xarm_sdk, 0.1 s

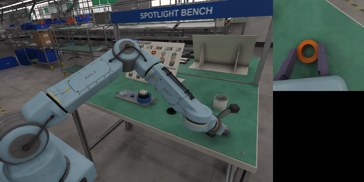R 557 -457 17, 64 -46 -62, -58 -81 0, 46. Base. Camera 1 -463 457, 70 54 -46, 58 -81 -8
arm.set_servo_cartesian([557.1, -456.7, 17.4, 180.0, -51.8, -35.4])
arm.set_gripper_position(548)
base.move(0.0, 0.0, 0.0)

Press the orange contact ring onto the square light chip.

arm.set_servo_cartesian([559.1, -443.1, 39.6, 179.9, -51.9, -34.4])
arm.set_gripper_position(434)
